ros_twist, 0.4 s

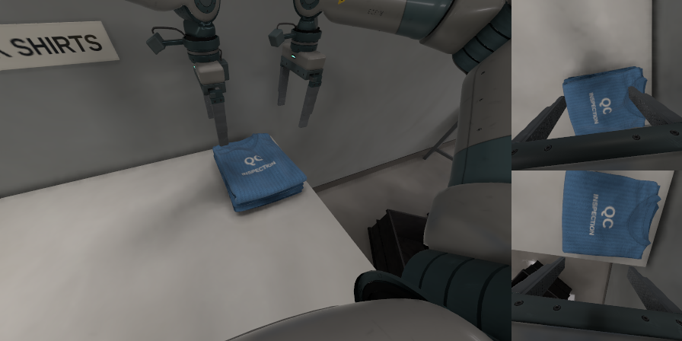R 585 -285 282, 4 0 -100, 100 8 4, 128. L 568 -47 282, 5 0 -100, 100 8 5, 128. Base. Head -17 46. Camera 132 -26 541, 66 -21 -72, -30 -95 0

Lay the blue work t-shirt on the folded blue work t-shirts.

right_twist: {linear: {x: -0.040, y: -0.002, z: 0.024}, angular: {x: 0.00, y: 0.05, z: 0.00}}
right_gripper: {position: 0.128}
left_twist: {linear: {x: -0.041, y: -0.005, z: 0.024}, angular: {x: -0.01, y: 0.04, z: 0.00}}
left_gripper: {position: 0.128}
cmd_vel: {linear: {x: 0.000, y: 0.000}, angular: {z: 0.000}}
head: {pan: 0.00, tilt: 0.00}
